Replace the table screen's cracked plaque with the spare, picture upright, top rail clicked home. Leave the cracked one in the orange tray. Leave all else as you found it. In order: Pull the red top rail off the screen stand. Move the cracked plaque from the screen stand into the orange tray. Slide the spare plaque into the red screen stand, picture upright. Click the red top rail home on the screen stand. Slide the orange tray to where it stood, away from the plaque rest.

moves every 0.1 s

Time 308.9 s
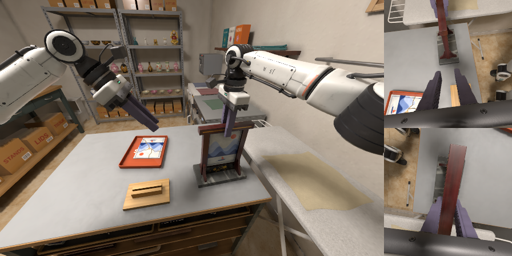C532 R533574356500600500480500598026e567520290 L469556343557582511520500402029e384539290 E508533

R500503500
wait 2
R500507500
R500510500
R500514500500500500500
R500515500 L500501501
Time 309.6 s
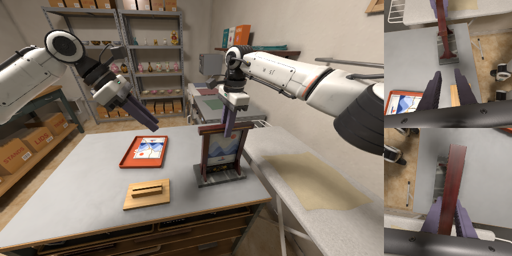C532 R533574356500600501480499598026e568520290 L469556343557582511520500402029e385539290 E508533

R500512500
R500507500
R500502500
R500498500
R500497500
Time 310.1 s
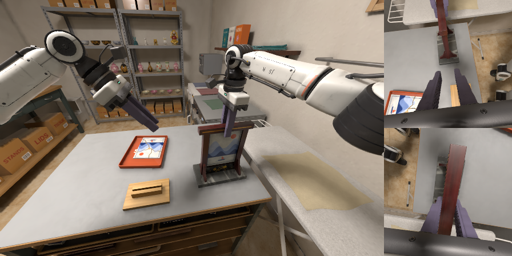C532 R533574356500600500480500598026e567520290 L469557343556582511520500402029e384539290 E508533

hold
hold
R500497500500500500529 L488508503504506505500
R500495500 L476518506507513510500
R500483500 L469523507509516513500
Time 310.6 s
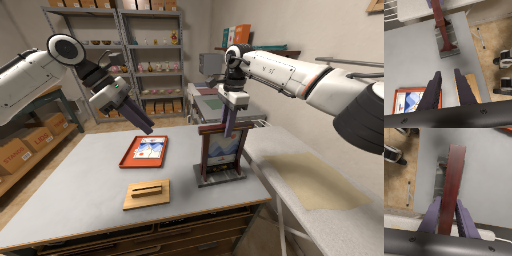C532 R533572356500600501480499598043e567520290 L463562345550586510507508401029e384539289 E508533

R501470498 L466525509510517514500e494500495
R502465490 L465525509511518514500e493501494
R503465483 L465525510511518515500e493502493
R506476472 L467525510510517514500
R508488462 L468522510510516514500
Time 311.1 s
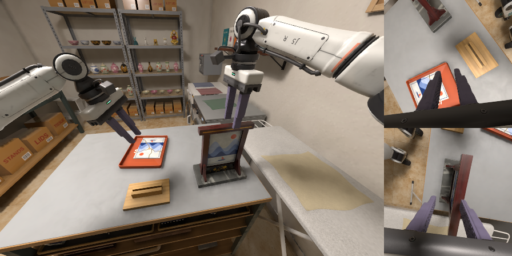C532 R535556346500600501480499598055e572512286 L444576350530594515470525408029e381540286 E508533

R510495456e547490482 L468523510510517514500
R510497455e541485478 L467523510510518514500
R508498462 L465524511511518514500
R505499471 L465524511511518515500
R503500484 L466524511511518515500
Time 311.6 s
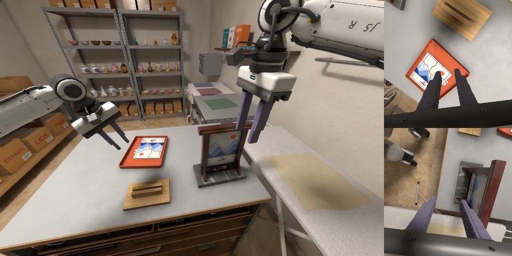C532 R539555327500600501480499598055e591507277 L425589356512595528434528430029e375543279 E508533

L466523512511518514500
R500500499 L466523512511517514500
L466523512511517515500
L467522512510518515500
L468522512510518514500
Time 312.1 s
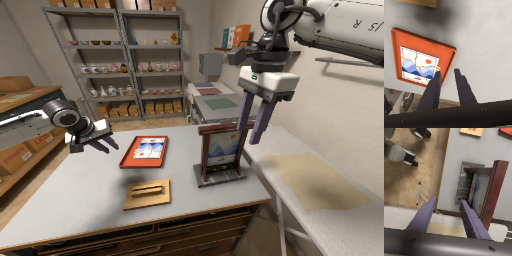C532 R539555326500600501480499598055e592507276 L406601363499589545409518463029e369545269 E508533

L467522512511518514500
L467521512511518514500
L473518510509515512500
L479514507507511510500
L488509504505507506500
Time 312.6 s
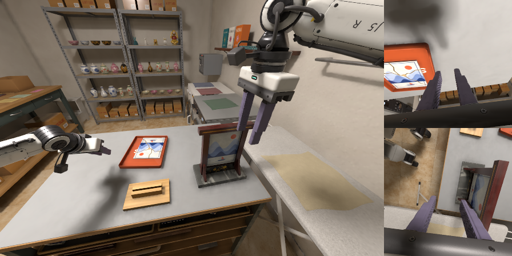C532 R539555326500600500480499598055e592507276 L392611369495579560400500491029e365546260 E508533

hold
hold
L500499500
hold
B508500495
